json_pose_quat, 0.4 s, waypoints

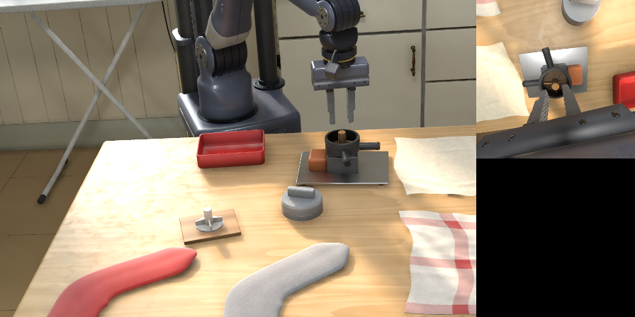R 558 136 127, 0 -1 -100, -23 -97 1, 27. Camera 1957 -383 840, -86 18 -47, 25 96 -9
{"arm": {"position": [0.558, 0.136, 0.127], "rotation": [0.003, 0.993, -0.115, -0.001], "gripper": 0.027}}

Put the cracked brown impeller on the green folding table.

{"arm": {"position": [0.558, 0.136, 0.085], "rotation": [0.002, 0.993, -0.115, -0.001]}}
